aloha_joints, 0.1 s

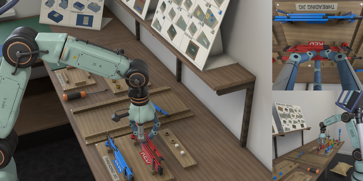R joints 20 4 96 6 63 -83, 457 -147 91, 6 -1 -100, 49 87 2, 17, tips 0 -13 146, 13 8 145, -19 11 147. Torso joints 25. Base. Camera 73 -1149 952, 29 80 -53, 93 -36 -4
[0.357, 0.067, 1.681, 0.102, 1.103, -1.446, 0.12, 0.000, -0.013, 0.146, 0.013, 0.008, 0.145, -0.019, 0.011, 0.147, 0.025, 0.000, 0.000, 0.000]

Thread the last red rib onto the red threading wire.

[0.360, 0.060, 1.687, 0.097, 1.097, -1.440, 0.02, 0.000, -0.010, 0.144, 0.011, 0.009, 0.144, -0.012, 0.006, 0.143, 0.025, 0.000, 0.000, 0.000]
